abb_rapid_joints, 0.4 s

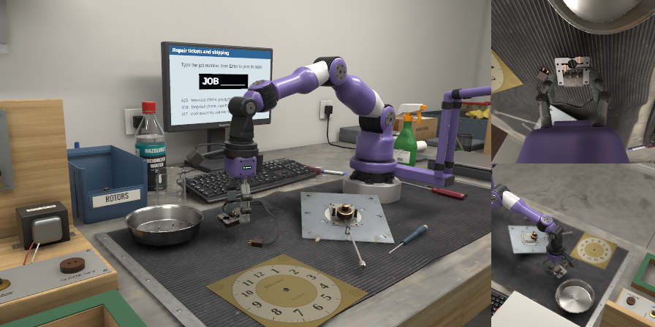R joints -1 54 57 1 66 12, 451 4 46, 4 -1 -100, -21 -98 0, 50. Camera 901 606 315, -60 -77 -22, -79 61 1
MoveAbsJ [-0.9,54.2,57.3,1.2,66.4,11.9], vmax, fine, tool0;
g_MoveTo 50.5;

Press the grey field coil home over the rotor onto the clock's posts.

MoveAbsJ [-1.1,44.6,55.3,0.5,77.9,9.6], vmax, fine, tool0;
g_MoveTo 41.0;
